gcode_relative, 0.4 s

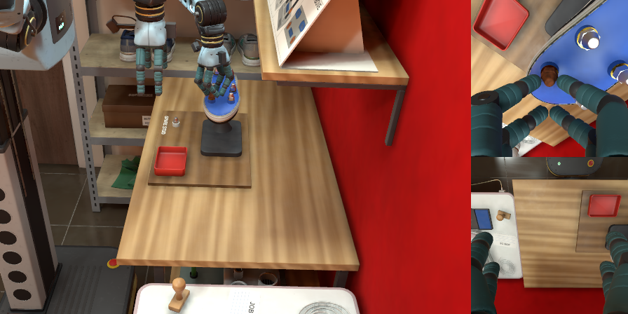R 359 -200 419, 0 0 -100, 0 100 0, 112, tips 19 -66 131, 19 66 131, -19 66 131, -19 -66 131. L 499 59 250, 8 -10 -99, 78 63 0, 15, tips 19 15 131, 19 -16 131, -19 -9 128, -19 8 128. Base. Camera 495 -1264 940, 4 82 -57, 100 -2 5

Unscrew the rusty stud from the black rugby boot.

T1 G91 G1 X0.5 Y-0.1 Z-0.2
T2 G91 G1 X-14.2 Y-1.1 Z-0.4 A-0.1 B0.1 C-49.8 S22.4
T2 M100 (thumb) 0.0 2.3 0.0
T2 M100 (middle) 0.0 -7.2 2.6
T2 M100 (ring) 0.0 8.0 2.6
